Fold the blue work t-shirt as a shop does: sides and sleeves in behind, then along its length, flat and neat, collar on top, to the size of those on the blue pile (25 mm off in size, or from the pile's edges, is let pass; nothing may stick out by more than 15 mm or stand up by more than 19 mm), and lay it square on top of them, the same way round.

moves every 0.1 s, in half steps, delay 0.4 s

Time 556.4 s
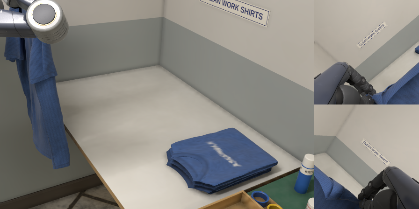C529 R411576553525594524568465565000t515540625i524550626m506551625r490543556l478542551e435575485 L379576602531594515415534459000t514461625i525452625m506450626r490457556l478458551e372581538

R494538500e500540497 L496536501e500538500
R494540500e500544497 L496540498e501542501
R497542500e500546500 L496544498e501546501
R497544500e500548500 L497544500e500548500
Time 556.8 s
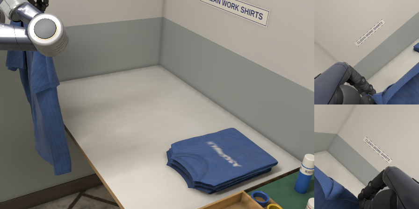C529 R411585553525594524568465565000t515540625i524550626m506551625r490543556l478542551e435584485 L379585602531594515415534459000t514461625i525452625m506450626r490457556l478458551e372590538

R497538500e500542500 L497538500e501540501
R497538500e500542500 L496538501e501540501
R494538500e500540497 L496538501e500540500
R494542500e500542497 L496542501e500542500
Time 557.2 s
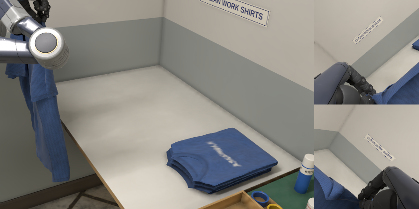C529 R411594553525594524568465565000t515540625i524550626m506551625r490543556l478542551e435593485 L379594602531594515415534459000t514461625i525452625m506450626r490457556l478458551e372600538

R497542500e500546497 L496542498e500546500
R497542500e500548500 L497542500e500546500
R497542500e500546500 L497542500e500544500
R497540500e500544500 L497542500e500544500
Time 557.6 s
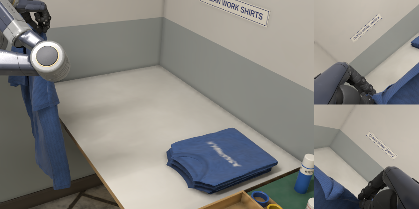C529 R411603553525594524568465565000t515540625i524550626m506551625r490543556l478542551e435602485 L379603602531594515415534459000t514461625i525452625m506450626r490457556l478458551e372608538

R497538500e501542499 L497540500e501542501
R496538501e501540499 L496538501e501540501
R496536501e500538497 L494534500e500536500
R496536498e500540500 L496536498e500538500
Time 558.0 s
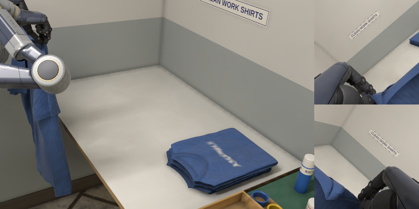C529 R411613553525594524568465565000t515540625i524550626m506551625r490543556l478542551e435612485 L379613602531594515415534459000t514461625i525452625m506450626r490457556l478458551e372618538

R496536498e500542500 L497538500e500540500
R497540500e500544500 L497542500e501544501
R497544500e500546497 L497544500e501546501
R497542500e500544497 L497540500e501544501
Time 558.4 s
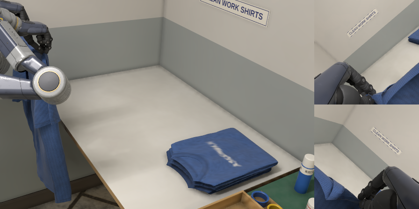C529 R411621553525594524568465565000t515540625i524550626m506551625r490543556l478542551e435620485 L379621602531594515415534459000t514461625i525452625m506450626r490457556l478458551e372627538

R497534500e500540500 L496534501e501538501
R497526500e500534503 L496528501e501530501
R496520501e501526501 L497522500e501524501
R496514501 L497514500
